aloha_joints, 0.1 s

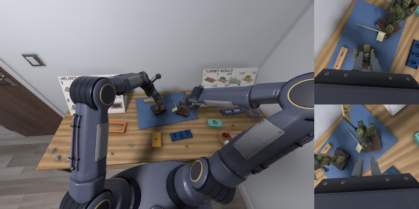R joints 30 17 32 122 112 -33 -92, 461 -262 173, 44 -6 -90, -57 -79 -22, 19. L joints -31 56 -13 72 21 42 119, 578 -105 168, 16 -47 -87, -94 -33 0, 17. Torso joints 535. Base. Camera 48 -13 743, 62 -10 -78, -15 -99 0
[-0.547, 0.974, -0.222, 1.259, 0.363, 0.735, 2.070, 0.15, 0.527, 0.304, 0.560, 2.124, 1.957, -0.568, -1.606, 0.17, 0.535, 0.000, 0.000, 0.000]

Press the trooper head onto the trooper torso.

[-0.544, 0.976, -0.220, 1.262, 0.365, 0.730, 2.067, 0.00, 0.526, 0.303, 0.561, 2.123, 1.958, -0.569, -1.606, 0.17, 0.535, 0.000, 0.000, 0.000]
